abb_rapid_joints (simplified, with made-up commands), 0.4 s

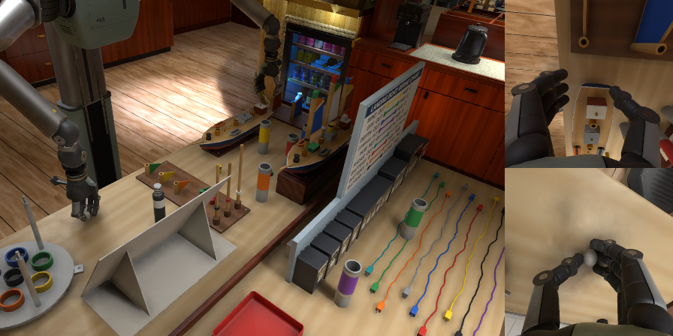R joints 76 65 -123 91 -45 -6 3, 415 -454 840, 0 0 -100, -38 92 0, 18, tips 0 -16 144, 23 11 146, 0 19 147, -23 12 145. L joints 94 58 -122 70 -64 9 -83, 536 538 974, -1 5 -100, 99 -12 -1, 63, tips 0 41 145, 23 -40 146, 0 -40 147, -23 -39 146. Torso joints 894. Base. Camera 1316 -1017 1726, -39 72 -57, 85 51 7
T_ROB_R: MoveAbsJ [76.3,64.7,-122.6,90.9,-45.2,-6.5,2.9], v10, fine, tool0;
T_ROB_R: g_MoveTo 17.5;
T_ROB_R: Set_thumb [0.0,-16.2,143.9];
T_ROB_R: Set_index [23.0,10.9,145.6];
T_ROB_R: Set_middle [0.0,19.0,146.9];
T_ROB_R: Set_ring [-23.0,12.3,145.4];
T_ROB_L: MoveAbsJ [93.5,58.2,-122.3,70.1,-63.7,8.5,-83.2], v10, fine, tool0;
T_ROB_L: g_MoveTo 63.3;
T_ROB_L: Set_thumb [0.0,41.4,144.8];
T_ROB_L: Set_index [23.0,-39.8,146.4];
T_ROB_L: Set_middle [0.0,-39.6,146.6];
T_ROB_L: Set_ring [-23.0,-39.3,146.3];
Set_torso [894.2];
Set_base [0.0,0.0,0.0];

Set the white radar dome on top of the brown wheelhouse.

T_ROB_R: MoveAbsJ [78.2,66.5,-121.9,93.3,-47.6,-6.9,3.0], v50, fine, tool0;
T_ROB_R: g_MoveTo 2.5;
T_ROB_R: Set_thumb [0.0,-10.7,141.8];
T_ROB_R: Set_index [23.0,9.2,145.5];
T_ROB_R: Set_middle [0.0,10.7,144.9];
T_ROB_R: Set_ring [-23.0,10.9,145.2];
T_ROB_L: MoveAbsJ [93.6,58.2,-122.3,70.1,-63.7,8.5,-83.2], v10, fine, tool0;
T_ROB_L: g_MoveTo 63.5;
T_ROB_L: Set_thumb [0.0,41.9,144.8];
T_ROB_L: Set_index [23.0,-39.7,146.4];
T_ROB_L: Set_middle [0.0,-40.0,146.6];
T_ROB_L: Set_ring [-23.0,-39.6,146.3];
